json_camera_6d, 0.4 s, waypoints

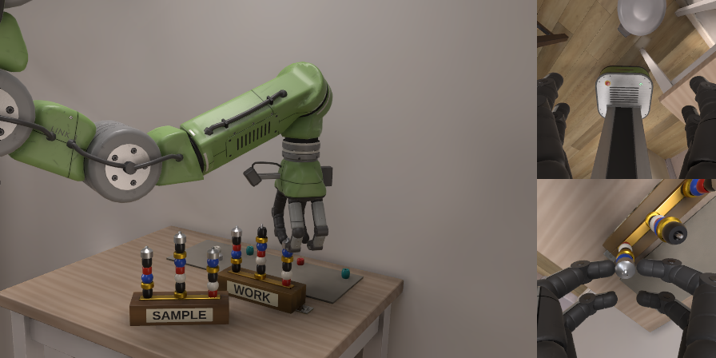R 47 113 979, -2 97 22, -27 -22 94, 19, tips 18 -17 131, 18 18 131, -18 18 131, -18 -18 130. L -569 5 1063, -3 97 23, 98 -1 18, 126, tips 18 74 147, 18 -74 147, -18 -74 147, -18 74 147. Base. Camera 1253, 3 -97 -23
{"right": {"position": [0.047, 0.113, 0.979], "rotation": [-0.963, 0.037, -0.267, -0.268, -0.223, 0.937], "gripper": 0.019, "thumb": [0.018, -0.017, 0.131], "index": [0.018, 0.018, 0.131], "middle": [-0.018, 0.018, 0.131], "ring": [-0.018, -0.018, 0.130]}, "left": {"position": [-0.569, 0.005, 1.063], "rotation": [-0.180, -0.231, 0.956, 0.983, -0.015, 0.182], "gripper": 0.126, "thumb": [0.018, 0.074, 0.147], "index": [0.018, -0.074, 0.147], "middle": [-0.018, -0.074, 0.147], "ring": [-0.018, 0.074, 0.147]}, "base": [0.000, 0.000, 0.000]}

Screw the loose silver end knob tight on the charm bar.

{"right": {"position": [0.046, 0.112, 0.982], "rotation": [-0.869, 0.089, -0.487, -0.495, -0.205, 0.844], "gripper": 0.000, "thumb": [0.018, -0.011, 0.127], "index": [0.018, 0.006, 0.126], "middle": [-0.018, 0.007, 0.126], "ring": [-0.018, -0.007, 0.125]}, "left": {"position": [-0.569, 0.005, 1.063], "rotation": [-0.180, -0.231, 0.956, 0.983, -0.015, 0.182], "gripper": 0.126, "thumb": [0.018, 0.074, 0.147], "index": [0.018, -0.074, 0.147], "middle": [-0.018, -0.074, 0.147], "ring": [-0.018, 0.074, 0.147]}, "base": [0.000, 0.000, 0.000]}
